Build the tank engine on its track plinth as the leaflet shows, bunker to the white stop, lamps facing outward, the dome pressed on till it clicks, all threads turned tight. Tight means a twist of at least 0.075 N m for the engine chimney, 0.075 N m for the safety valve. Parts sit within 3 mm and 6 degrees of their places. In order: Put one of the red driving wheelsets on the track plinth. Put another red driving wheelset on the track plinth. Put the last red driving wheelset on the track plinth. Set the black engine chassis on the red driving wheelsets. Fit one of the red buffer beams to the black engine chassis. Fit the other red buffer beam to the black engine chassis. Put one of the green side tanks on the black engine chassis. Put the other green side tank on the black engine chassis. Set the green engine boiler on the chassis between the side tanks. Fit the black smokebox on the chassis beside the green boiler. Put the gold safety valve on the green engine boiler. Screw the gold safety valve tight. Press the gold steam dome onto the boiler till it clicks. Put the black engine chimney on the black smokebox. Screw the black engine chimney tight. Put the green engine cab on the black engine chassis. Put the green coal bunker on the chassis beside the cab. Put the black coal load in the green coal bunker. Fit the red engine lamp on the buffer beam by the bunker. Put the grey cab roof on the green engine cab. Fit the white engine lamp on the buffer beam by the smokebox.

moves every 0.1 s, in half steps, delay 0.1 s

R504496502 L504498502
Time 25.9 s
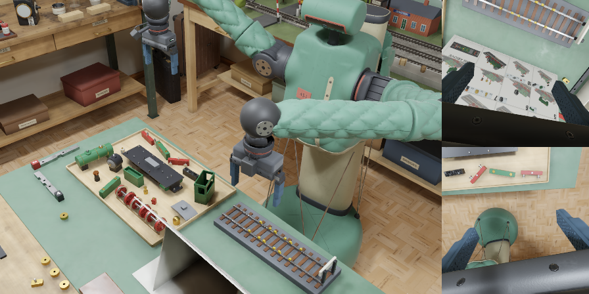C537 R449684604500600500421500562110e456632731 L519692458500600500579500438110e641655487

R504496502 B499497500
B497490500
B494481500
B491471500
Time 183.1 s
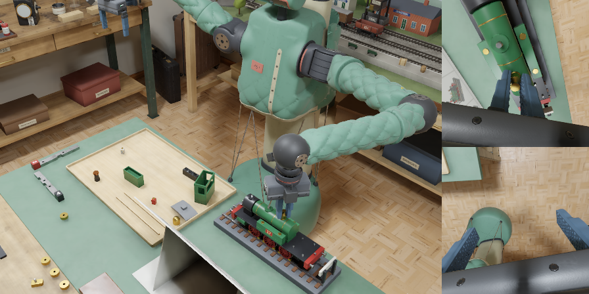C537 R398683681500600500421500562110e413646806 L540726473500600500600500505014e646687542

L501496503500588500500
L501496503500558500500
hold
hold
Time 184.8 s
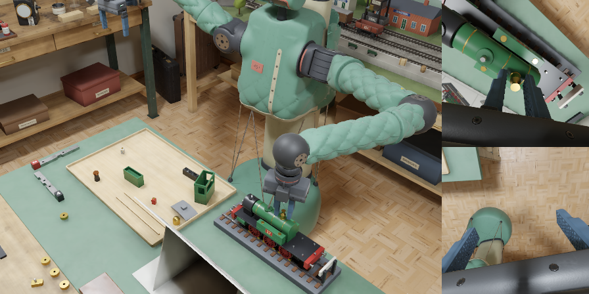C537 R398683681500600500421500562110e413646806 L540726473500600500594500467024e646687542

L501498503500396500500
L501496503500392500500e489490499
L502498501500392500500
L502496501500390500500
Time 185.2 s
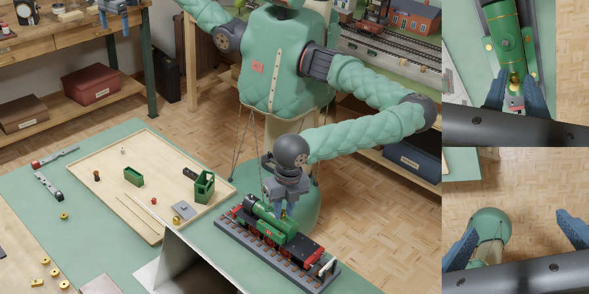C537 R398683681500600500421500562110e413646806 L540726473500600501595500533024e646686542

L501498503500392500500e486496496
L501496503500392500500
L499496502498392499500
L501496503498392499500e487492499
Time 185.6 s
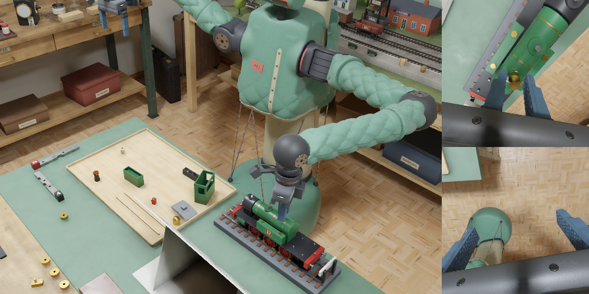C537 R398683681500600500421500562110e413646806 L540726473500600501530499595024e646685542

L501496503500390500500
L502496501500390500500
L502498501500390500500e487492499
L501498503500392500500
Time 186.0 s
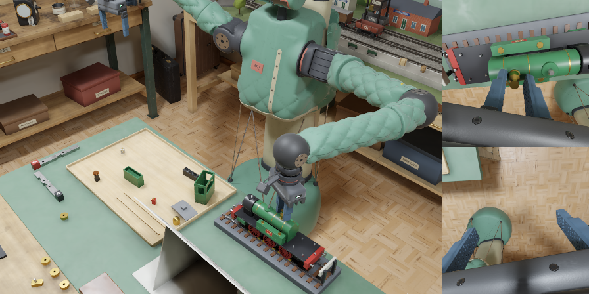C537 R398683681500600500421500562110e413646806 L540726473500600500451500587024e646683543

L501496503500390500500
L501496503500392500500e486492498
L502496501500392500500
L502496501500392500500
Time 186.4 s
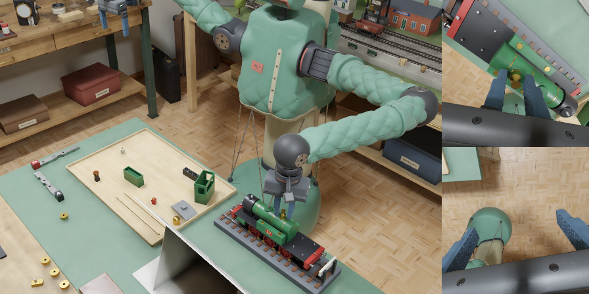C537 R398683681500600500421500562110e413646806 L540726473500600500403500523024e646681543

L501498503500390500500e486490498
L501498503500392500500
L501496503500392500500
L502496501500390500500e484492497
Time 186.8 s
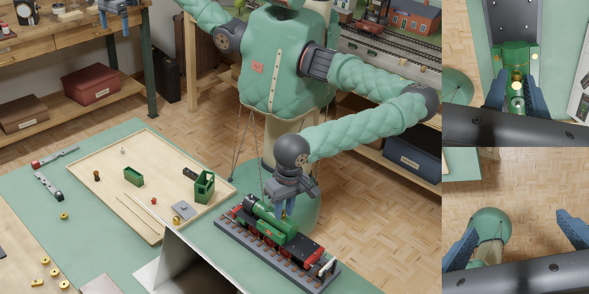C537 R398683681500600500421500562110e413646806 L540726473499600500417500445024e646679544

L500496500501396498500
L499496502500402500500
L501498503500426500476e486492498
L504496502500460500500
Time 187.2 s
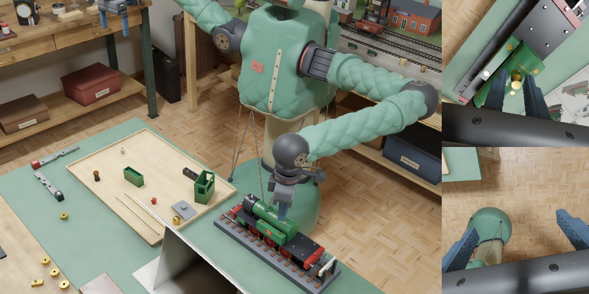C537 R398683681500600500421500562110e413646806 L540726473500600500479500402024e645677544

hold
hold
L501498503
hold
